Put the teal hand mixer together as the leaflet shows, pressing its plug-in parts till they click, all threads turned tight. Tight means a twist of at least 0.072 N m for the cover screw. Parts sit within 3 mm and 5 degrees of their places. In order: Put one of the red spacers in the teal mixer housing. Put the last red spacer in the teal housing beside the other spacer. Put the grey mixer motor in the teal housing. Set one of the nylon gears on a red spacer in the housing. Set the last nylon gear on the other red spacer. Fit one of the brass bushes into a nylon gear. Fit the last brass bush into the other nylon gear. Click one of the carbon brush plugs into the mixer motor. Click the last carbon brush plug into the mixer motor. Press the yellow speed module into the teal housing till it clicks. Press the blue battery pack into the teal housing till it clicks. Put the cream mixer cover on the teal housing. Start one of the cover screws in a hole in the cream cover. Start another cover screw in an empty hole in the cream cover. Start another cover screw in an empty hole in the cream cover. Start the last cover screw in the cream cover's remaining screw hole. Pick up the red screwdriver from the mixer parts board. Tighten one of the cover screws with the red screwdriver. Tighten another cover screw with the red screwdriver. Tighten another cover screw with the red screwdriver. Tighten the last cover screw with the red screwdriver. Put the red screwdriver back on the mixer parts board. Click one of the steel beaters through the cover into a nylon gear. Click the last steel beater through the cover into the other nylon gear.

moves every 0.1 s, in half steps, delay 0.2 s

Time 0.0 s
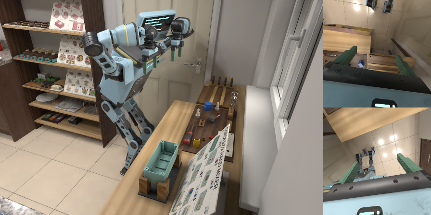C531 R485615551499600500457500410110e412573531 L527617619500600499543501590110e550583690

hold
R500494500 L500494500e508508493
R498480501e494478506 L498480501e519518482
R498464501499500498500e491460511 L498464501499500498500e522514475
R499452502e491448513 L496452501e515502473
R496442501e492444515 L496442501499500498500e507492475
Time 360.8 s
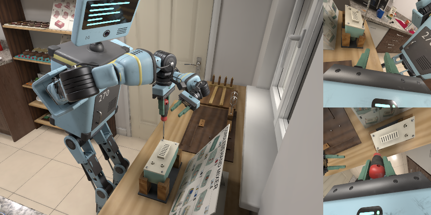C531 R504620443502600500465501406033e439571400 L520647486429535439430475567042e515633583

R499500502500386500500e507518496
R498502501499386498500
R498500501499386498500
R498502501498388501500e508518498
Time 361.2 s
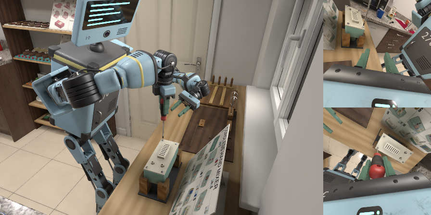C531 R503620443500600501548501412033e440575398 L520647486429535439430476567042e515633583

R498500501498388501500
R498500501499388498500e506514498
R498502501500386500500
R498500499499386498500e506510500
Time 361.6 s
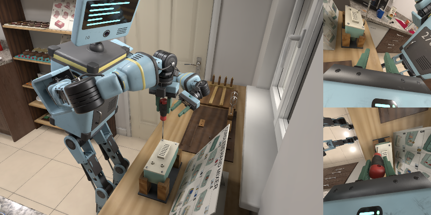C531 R503620443499600501598501478033e442579398 L520647486429535439430476567042e515632583

R498500499499386498500
R498498499498388499500
R499500498498388501500e506512500
R499500498500386500500
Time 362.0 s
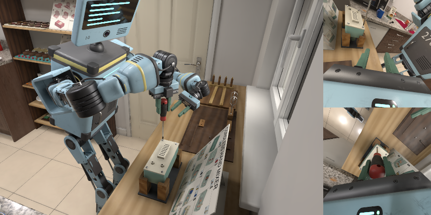C531 R503620443499600501586500551033e443582397 L520647486429535439430476567042e515633583

R499500498500394500500
R499508498500434500500e502508499
R500516500500476500500
R500512500
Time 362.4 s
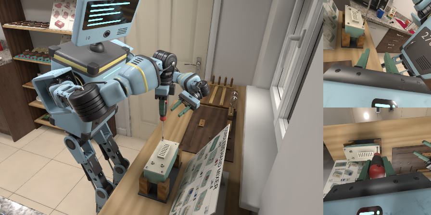C531 R502620443499600499510501600033e444586397 L520647486429535439430476567042e515633583

hold
hold
R500502500500550500500
R501504502500598500500e496492499
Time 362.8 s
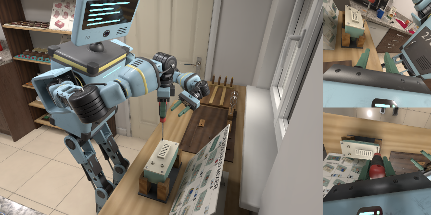C531 R502622443499600500499500600033e444586397 L520647486429535439430476567042e515633583

R501504502501616502500
R501504504501616502500e494482502
R503502503501616502500
R503502503502616501500
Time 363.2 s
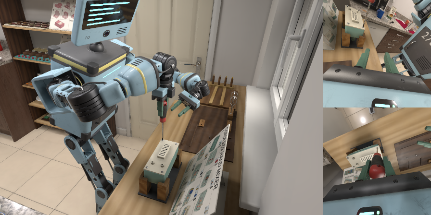C531 R502622443499600500553500585033e444585397 L519647486429535439430476567042e515632583

R502502501502618499500e494488500
R502502501502616499500
R503502503502618499500e492480502
R505502503502616499500
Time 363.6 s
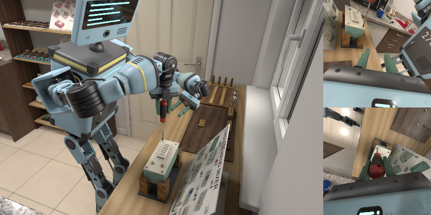C531 R503622443499600501599501513033e442581397 L520647486429535439430476567042e515633583

R504502501502616499500
R504502499504616499500e492482502
R504502499504616499500
R504502499502616499500
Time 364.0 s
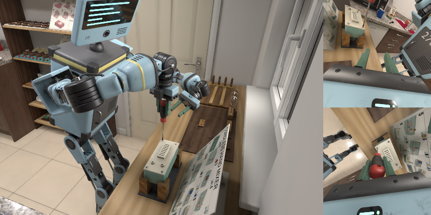C531 R503622443500600500573500432033e441578398 L519647486429535439430476567042e515633583

R504502499502614499500e493482504
R504502499501614498500
R502502499501616498500e491478505
R501502498501616498500
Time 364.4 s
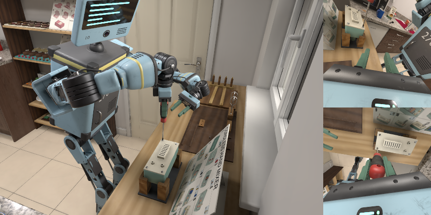C531 R503622443501600500506500400033e440574399 L519647486429535439430476567042e515633583

R501502498501616498500e493482504
R501502498501616498500
R500502500501616498500e488474510
R500500500501606498500
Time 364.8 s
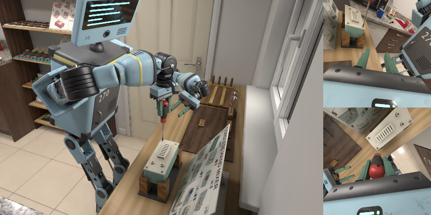C531 R503622442500600499420499440033e439569400 L519647486429535439430476567042e515633583

R502492499
R504484499501496498500
R504486501499442496500
R501496502498404499500e504516493
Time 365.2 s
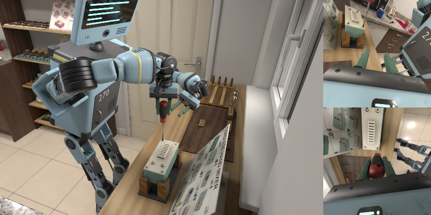C531 R503622442499600498400499504033e438565402 L519647486429535439430476567042e515632583

R501500502498390501500
R502498501500388500500e508520491
R502498501500388500500
R501500502500386500500e504518493
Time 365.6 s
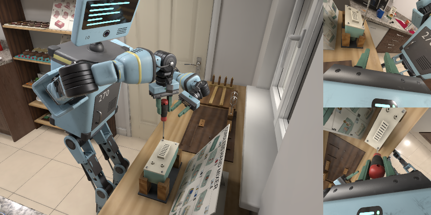C531 R503620442501600499416501446033e438568401 L519647486429535439430475567042e515633583

R499502502498386501500
R499500502498388499500
R499502504500388500500e507518496
R499500502500388500500
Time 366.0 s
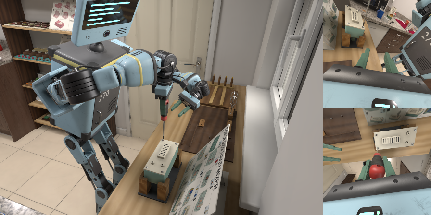C531 R504620443502600500486501401033e439573399 L520647486429535439430476567042e515633583

R499500502499386498500
R496500501498386499500e505516496
R496500501498386501500
R498500501498386501500e508516500
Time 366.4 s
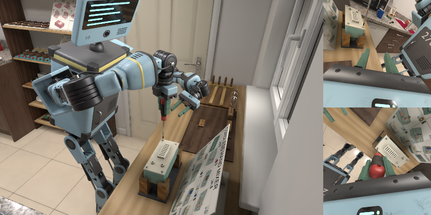C531 R503620443501600502565501424033e441577398 L520647486429535439430476567042e515633583

R498500501500388500500
R498500501500388500500e504512499
R498502499499386498500
R498500499499388498500
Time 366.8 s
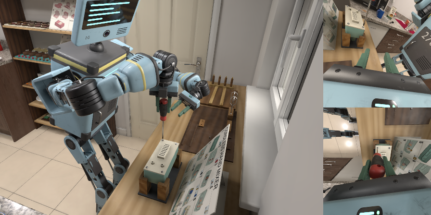C531 R503620444499600502600501500033e443581397 L520647486429535439430476567042e515632583

R497500497500388500500e506510500
R499500496498386501500
R499500498499386498500
R499500498499394498500e504508501
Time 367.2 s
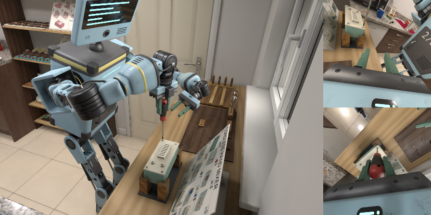C531 R502620443498600501566501575033e444584397 L520647486429535439430476567042e515633583

R499508498500436500500
R500516500500478500500
R500514500500496500500
hold
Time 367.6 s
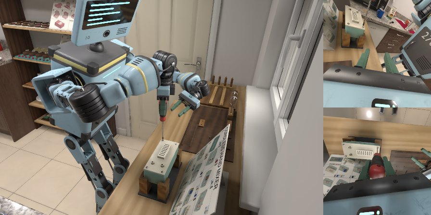C531 R502621443498600499501501600033e444586397 L520647486429535439430476567042e515632583

hold
R500502500500550500500
R501504502500598500500
R501504502501614502500e496486501
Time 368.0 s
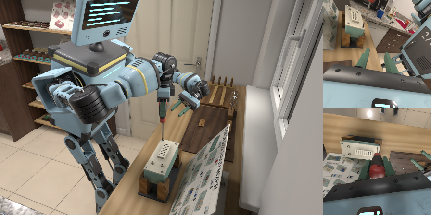C531 R502622443498600500499500600033e444587397 L520647486429535439430476567042e515633583

R501502504501616502500
R501502504501618502500
R503502503501616502500e494484502
R502502501502616501500
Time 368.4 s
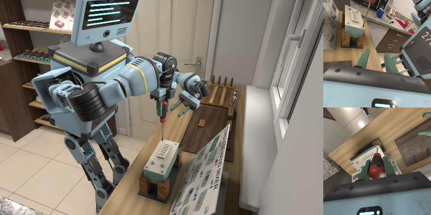C531 R502622443499600501571501571033e444585397 L519647486429535439430476567042e515633583

R502502501502616499500
R503502503502616499500e494484502
R504502501502616499500
R504502501502616499500e495482504
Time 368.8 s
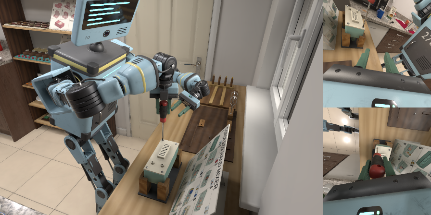C531 R503622443500600501600501491033e442582397 L520647486429535439430476567042e515633583

R504502501502616499500
R504502499504616499500e492482502
R504502499504616499500
R504502499502616499500
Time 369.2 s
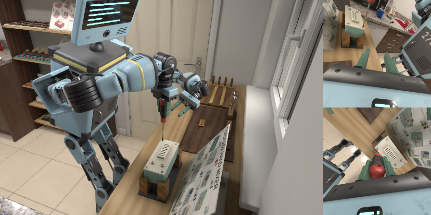C531 R503622443500600501565500424033e441578398 L519647486429535439430476567042e515633583

R504502499501614498500e491478505
R501502498501616498500
R501502498501616498500
R501502498501616498500e493482504
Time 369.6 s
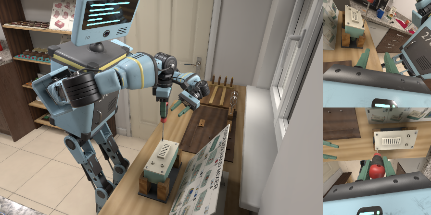C531 R504622443501600499473500404033e440573399 L520647486429535439430476567042e515633583

R501502498501614498500
R501502498501614498500e492478507
R499500498501606498500
R502492499
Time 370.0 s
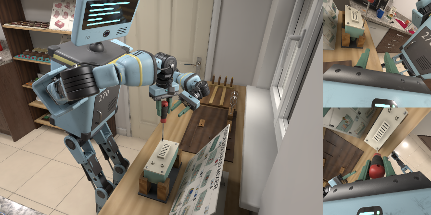C531 R503622442500600498409499459033e439569400 L519647486429535439430476567042e515633583

R504486499499496496500
R504484501499442496500e495500497
R501494502499404498500e502512493
R501500502498390501500
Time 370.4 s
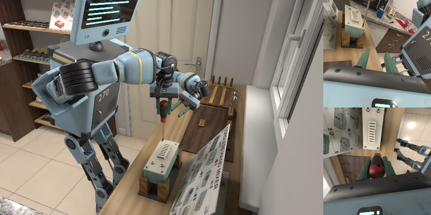C531 R503621442500600498400500499033e438567401 L520647486429535439430475567042e515632583

R502498501498388501500
R502502501500388500500e506518494
R501500504500388500500
R499498504498388501500
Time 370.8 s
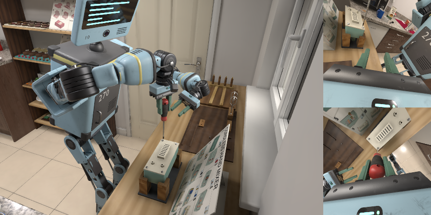C531 R504620442502600499429500429033e439571400 L520647486429535439430476567042e515632583

R499500502498386501500e507518496
R499502502500386500500
R499500502500388500500
R499500502500388500500e505516496
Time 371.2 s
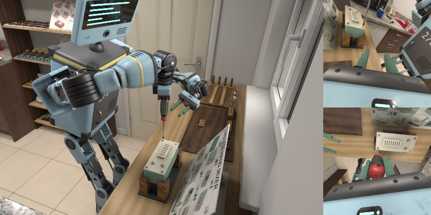C531 R504620443501600501507500400033e440575399 L520647486429535439430476567042e515632583

R497500503499386498500
R496500501498386499500
R496500499498386499500e506514498
R498500501500388500500
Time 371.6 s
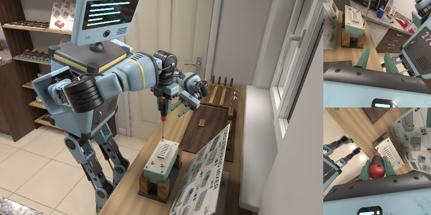C531 R503620444500600502580501440033e442579398 L520647486429535439430476567042e515633583

R498500501500388500500e506512500
R498502499500386500500
R497500497498386499500
R498500499499388498500e504512499
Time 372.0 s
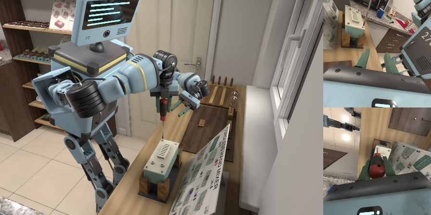C531 R503620444499600502599501510033e443582397 L520647486429535439430476567042e515633583

R498500499500386500500
R499500496500388500500
R501502496500396500500e504508501
R501508498499434498500
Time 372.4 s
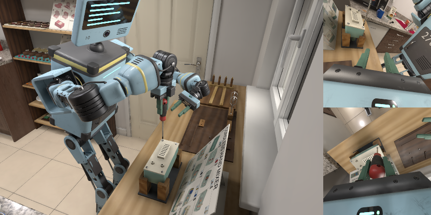C531 R502620443498600500548501588033e444585397 L520647486429535439430476567042e515633583

R500514500499476498500e495498497
R498512501e495496497
R500506500
hold
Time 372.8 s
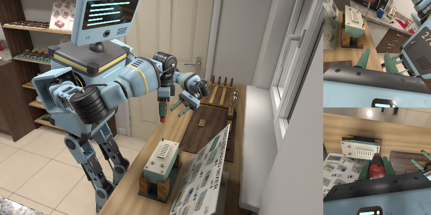C531 R502622443498600499499500600033e444587397 L520647486429535439430476567042e515633583

hold
R500502500500546500500
R501504502500592500500
R501504504501610502500e496488501
